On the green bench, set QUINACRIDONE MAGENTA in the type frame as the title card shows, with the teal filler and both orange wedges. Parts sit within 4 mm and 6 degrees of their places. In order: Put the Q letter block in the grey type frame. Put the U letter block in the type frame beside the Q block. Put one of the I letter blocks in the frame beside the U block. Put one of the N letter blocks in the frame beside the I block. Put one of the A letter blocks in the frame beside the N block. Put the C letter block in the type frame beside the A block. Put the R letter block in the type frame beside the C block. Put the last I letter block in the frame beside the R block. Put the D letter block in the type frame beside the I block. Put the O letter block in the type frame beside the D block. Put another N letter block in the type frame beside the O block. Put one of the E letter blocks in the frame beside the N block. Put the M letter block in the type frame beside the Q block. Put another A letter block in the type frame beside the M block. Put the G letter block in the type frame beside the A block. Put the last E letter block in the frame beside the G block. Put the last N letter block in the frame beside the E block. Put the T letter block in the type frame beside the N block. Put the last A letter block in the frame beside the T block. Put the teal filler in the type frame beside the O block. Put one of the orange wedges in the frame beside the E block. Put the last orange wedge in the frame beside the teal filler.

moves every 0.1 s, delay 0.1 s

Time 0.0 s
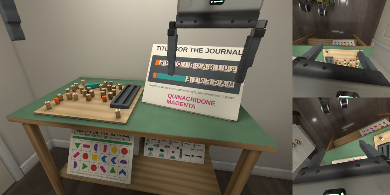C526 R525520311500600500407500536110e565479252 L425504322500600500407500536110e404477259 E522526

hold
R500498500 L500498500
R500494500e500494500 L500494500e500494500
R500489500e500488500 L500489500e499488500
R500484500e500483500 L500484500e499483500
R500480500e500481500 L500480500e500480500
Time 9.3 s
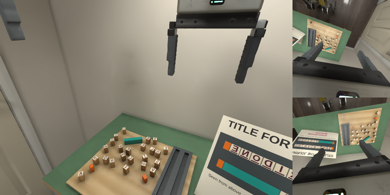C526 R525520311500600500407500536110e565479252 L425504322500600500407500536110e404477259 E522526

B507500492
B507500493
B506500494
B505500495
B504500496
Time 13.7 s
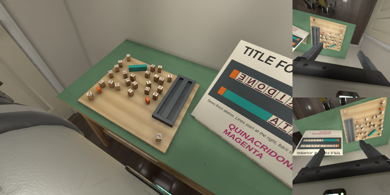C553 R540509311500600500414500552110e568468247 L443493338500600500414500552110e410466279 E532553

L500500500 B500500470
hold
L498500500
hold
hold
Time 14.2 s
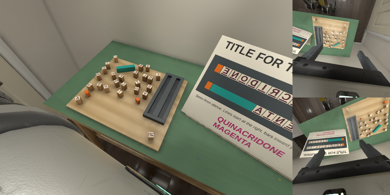C553 R540509311500600500414500552110e569468246 L443493338500600500414500552110e412466280 E532553

hold
R500500500
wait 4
L497501501
L492503503500499498500
L486505505501497497500
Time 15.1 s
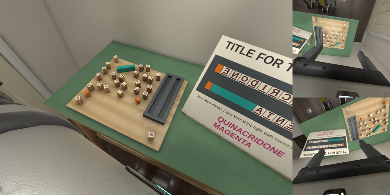C553 R540509311500600500414500552110e568468246 L443493339500600500414500552110e411467280 E532553

L479508508502496496500e487509497
L473512510502496495500e484512497
L468517511501496494500e480517498
L463523512501495493500e478521499
L461529514501495492500e477525500
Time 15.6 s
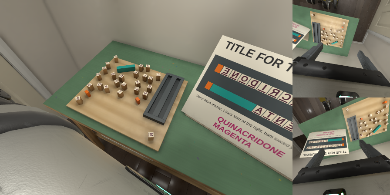C553 R540509311500600500414500552110e569468246 L430498343509600503411507546110e403473280 E532553

L461536515500496492500e476529502
L464544515500497492500e477532504
L468552515499498493500e479536506
L474558516498499493500e482539510
L482564517498501494500e485541513
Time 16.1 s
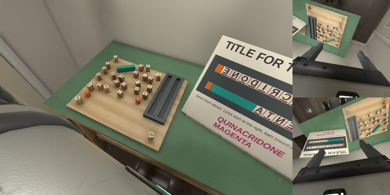C553 R540509311500600500414500552110e569468246 L410520351524597504411521540110e390490281 E532553

L492568517498504495500e489542516
L502569517498507497500e495540521
L512568518498509498500e500540523
L521565518498511499500e505537525
L528559518499514501500e510532528
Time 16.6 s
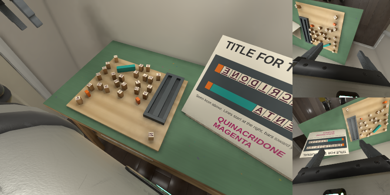C553 R540509311500600500414500552110e569468246 L407558360533594497417531547110e386513291 E532553

L533554517501516503500e515527530
L538547518502517504500e518524529
Re500499500 L539540517503517505500e521518529
L538532517504518505500e522512527
L538525519506520506500e524508527
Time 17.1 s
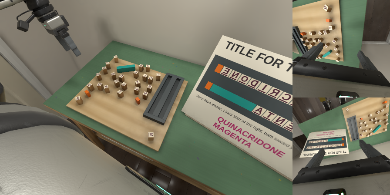C553 R540509311500600500414500552110e568468246 L425586370526596488433527569110e394528306 E532553

L535520517506518507500e524504525
L530513515506516508500e523499522
L526508515506515507500e522497519
L522504514506513506500e518496514
L518502512506512506500e515496511
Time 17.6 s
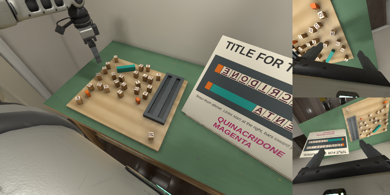C553 R540509311500600500414500552110e568468246 L444595380510599492458511590110e407529320 E532553

L514500510505510505500e513494510
L510499508504507504500
L507499506503505503500
L503500503
L501500501
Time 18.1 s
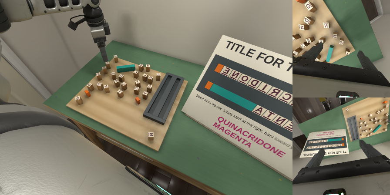C553 R540509311500600500414500552110e568468246 L451595385500600500473500596110e414527324 E532553

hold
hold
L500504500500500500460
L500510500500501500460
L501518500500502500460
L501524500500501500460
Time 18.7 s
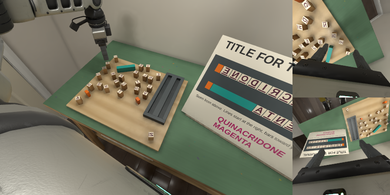C553 R540509311500600500414500552110e568468246 L451597385500600500474500597070e415528325 E532553

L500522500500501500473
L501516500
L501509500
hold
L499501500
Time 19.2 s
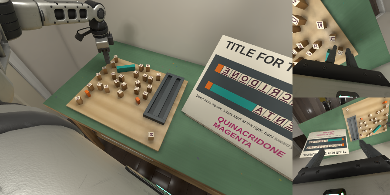C553 R540509311500600500414500552110e568468246 L452607385500600500476500597029e417531326 E532553

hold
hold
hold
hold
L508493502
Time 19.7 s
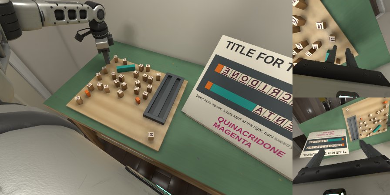C553 R540509311500600500414500552110e568468246 L451607385500600500476500597029e417531325 E532553

L516489505
L524494508
L528502509
L524506507
L516506505e516501506
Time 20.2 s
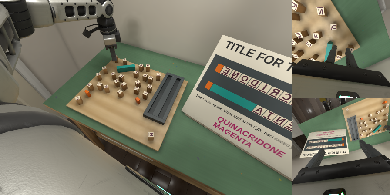C553 R540509311500600500414500552110e568468246 L461605388500600500476500597029e424531329 E532553

L509504503
L504502501
hold
hold
hold
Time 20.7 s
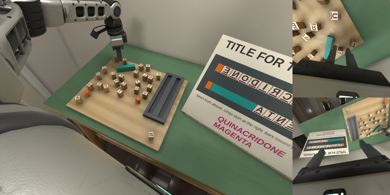C553 R540508311500600500414500552110e568468246 L466607389500600500476500597029e429532331 E532553

L507496502500499500500
L513494504
L514498504500499500500
L511503503
L506504502
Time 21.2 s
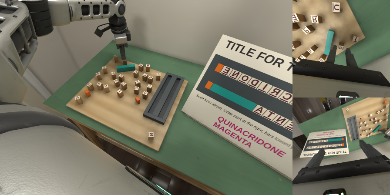C553 R540508311500600500414500552110e568468246 L470606391500600500474500597029e432532332 E532553

L503503501
hold
L501501500
hold
L500500500
hold
L500504500
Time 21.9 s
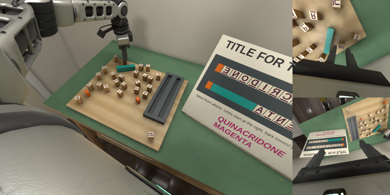C553 R540508311500600500414500552110e568468246 L472607391500600500474500597029e435533333 E532553

L500508500
L500512500
L500512500
L500510500
L500507500
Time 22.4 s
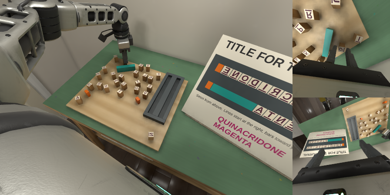C553 R540508311500600500414500552110e568468246 L472612391500600500475500597029e436535333 E532553

hold
hold
L500500500500500500482
hold
hold
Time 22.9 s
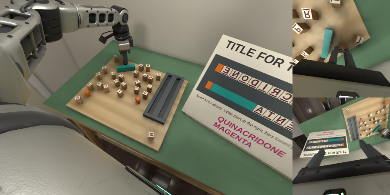C553 R540508311500600500414500552110e568468246 L472613391500600500475500597017e436536333 E532553

hold
hold
L500500500500500500492
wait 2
L500493500
L500485500
L500477500
L501474499500501500500
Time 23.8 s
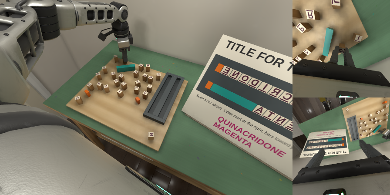C553 R540508311500600500414500552110e568468246 L472609391500600500474500597017e435534333 E532553

L506477497500507500500e497486500
L512484493500515500500
L522492488500527500500
L530498483500537500500
L537499480500544500500
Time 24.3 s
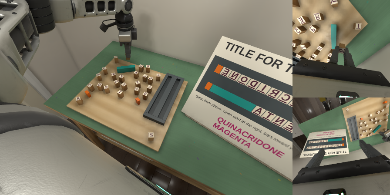C553 R540509311500600500414500552110e569468246 L479601387500600500506500600017e434530333 E532553

L539500479500547500500e514499503
L539501478500548500500e519498505
L540500478500548500500
L540500478500548500500
L539500478500548500500
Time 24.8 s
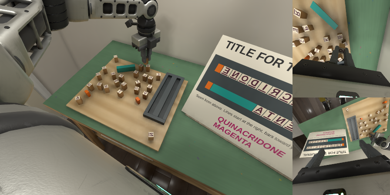C553 R540508311500600500414500552110e568468246 L501600375500600500582500557017e442529334 E532553

L539500478500548500500e526500502
L539500479500548500500e528498501
L535502481500543499500
L528504484500535499500
L519505490500524500500
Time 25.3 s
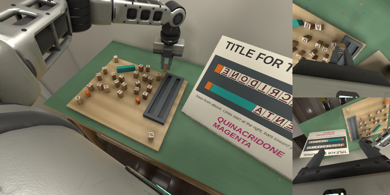C553 R540509311500600500414500552110e568468246 L521601364500600500597500475017e456530335 E532553

L512507495500514500500
L506512499500506500500
L502516502
L501513502500500500500
L501507502
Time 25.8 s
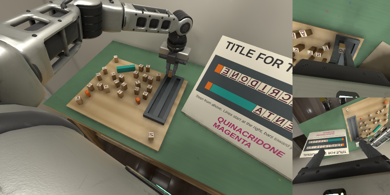C553 R540509311500600500414500552110e569468246 L526607363500600500590500457017e462534334 E532553

hold
hold
hold
L500500501
L499502502
L499503502
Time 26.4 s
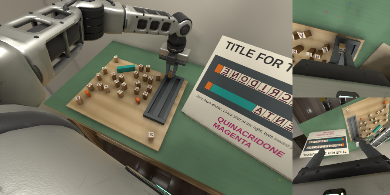C553 R540509311500600500414500552110e569468246 L526608363500600500590500457017e463535334 E532553

L500504502
L500505501
L500505500
L500505501
L500506501
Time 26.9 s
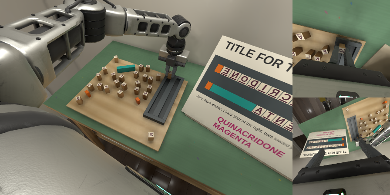C553 R540509311500600500414500552110e569468246 L526611364500600500590500457017e463536334 E532553

L501506501
hold
hold
hold
L501500501500500500511
hold
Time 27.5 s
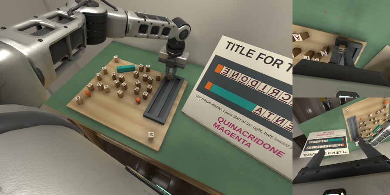C553 R540509311500600500414500552110e569468246 L526613364500600500590500457017e464537333 E532553

L500500501
hold
L500500500
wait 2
L500491500
L498482500500499500500
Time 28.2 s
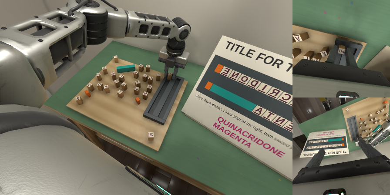C553 R540509311500600500414500552110e569468246 L526613364500600500590500457028e464538333 E532553

L491479501500492500500e486486503
L481483503500483500500e480485504
L468491505500471500500
L456497506500461500500
L447500508500454500500
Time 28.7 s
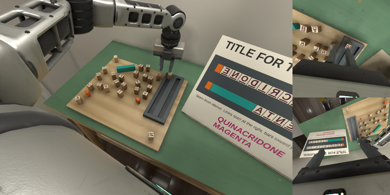C553 R540509311500600500414500552110e568468246 L518604365500600500598500482028e455531335 E532553

L444500508500449500500
L443501508500448500500e454497491
L442500508500448500500e457495489
L442500508499448500500e460495487
L442500508499448500500
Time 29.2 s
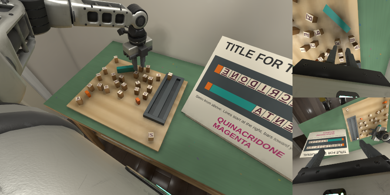C553 R540509311500600500414500552110e569468246 L487604370500600501572499569028e429530331 E532553

L443500509500448500500
L444501508500449500500
L450502507500455500500
L458504506499462501500
L471506504499474501500
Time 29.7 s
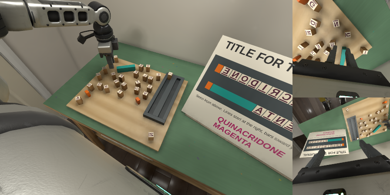C553 R540509311500600500414500552110e569468246 L457604374500600501485499599028e410529322 E532553

L483506503500485500500
L492505501500493500500
L497503500500497500500
hold
hold
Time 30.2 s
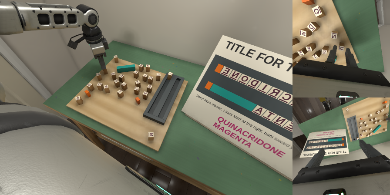C553 R540509311500600500414500552110e569468246 L447607375500600500458500591028e407530319 E532553

hold
L500504500
L500509500
L500512500
L500513500e504500503
L500510500
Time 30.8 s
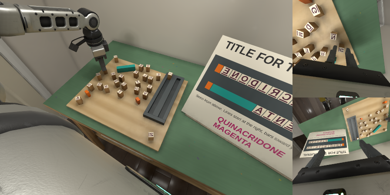C553 R540509311500600500414500552110e568468246 L447610375500600500458500591028e408531320 E532553

L500506500
hold
L500501500
L500500500500500500482
L500500500
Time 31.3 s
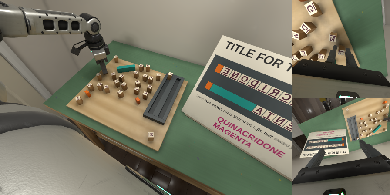C553 R540509311500600500414500552110e569468246 L447614375500600500458500591028e409531321 E532553

hold
hold
hold
L500500500500500500493
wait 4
L500493500
L500485500
L500477500
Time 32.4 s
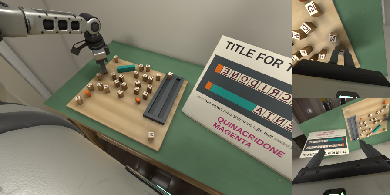C553 R540509311500600500414500552110e569468246 L447613375500600500458500591017e408531320 E532553

L502473500
L508477498500498500500
L518484496500495500500
L532492493500491500500
L543497491500489500500
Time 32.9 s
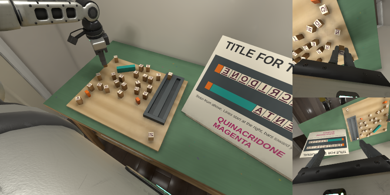C553 R540509311500600500414500552110e569468246 L451601374500600500455500589017e407528320 E532553

L551500489500487500500e524499516
L555500487499486500500e530497518
L556500487499486500500
L556500487500485500500
L556501487500485500500
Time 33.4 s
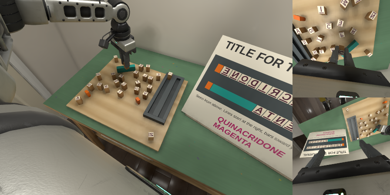C553 R540509311500600500414500552110e568468246 L479600368500600500434500575017e421528328 E532553

L556500488500485500500
L556500488500485499500
L555500488500486499500e543501507
L549502489501487500500e541500504
L540503490501489500500e537502502
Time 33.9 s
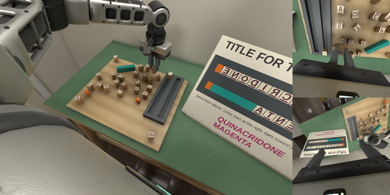C553 R540509311500600500414500552110e568468246 L510600361500600499416500554017e445529335 E532553

L527505493500493499500
L516507497500496499500
L508513500
L504516502
L501513503
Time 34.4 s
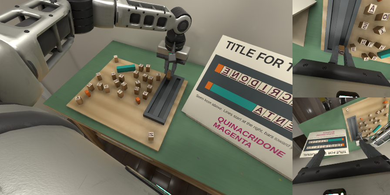C553 R540509311500600500414500552110e568468246 L523604358500600500410500543017e458532335 E532553

L500507502
L500502501
hold
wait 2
L500501501
L500502501
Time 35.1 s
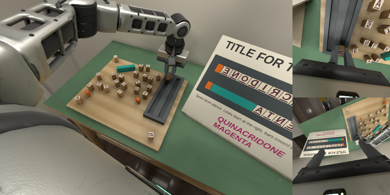C553 R540509311500600500414500552110e568468246 L524608359500600500410500543017e459534334 E532553

L500504500
L499505500
L500505501
L500505501
L501505500
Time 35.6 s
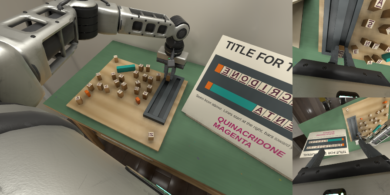C553 R540509311500600500414500552110e568468246 L524610360500600500410500543017e459535334 E532553

L500506501
L500505501
hold
hold
hold
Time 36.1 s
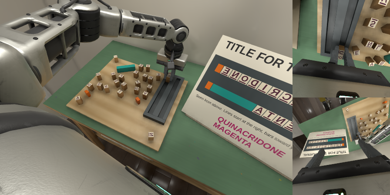C553 R540509311500600500414500552110e568468246 L524612360500600500410500543017e460536334 E532553

L500500500500500500511
hold
hold
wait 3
L500491500
L499483501
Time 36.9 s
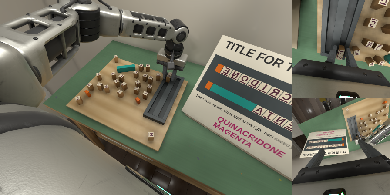C553 R540509311500600500414500552110e568468246 L524612360500600500410500543028e460536334 E532553

L492480505500497500500
L482483510500494500500
L468490518500490500500e477491502
L456497525500486500500
L448500530500484500500
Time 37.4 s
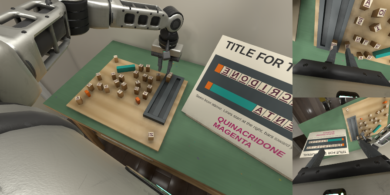C553 R540509311500600500414500552110e568468246 L516604365500600500406500535028e452532335 E532553

L444501532499482500500
L444500533500482500500
L443500533500482500500e475498495
L443500533500482500500e481497496
L445500532500482500500
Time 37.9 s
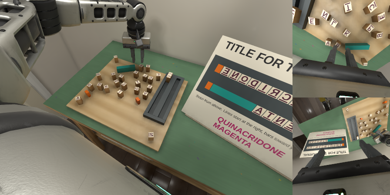C553 R540509311500600500414500552110e569468246 L485604382500600500400500502028e435531333 E532553

L451502528500484501500
L459505523500487501500
L472506516501491500500
L483506510501495500500
L492504505
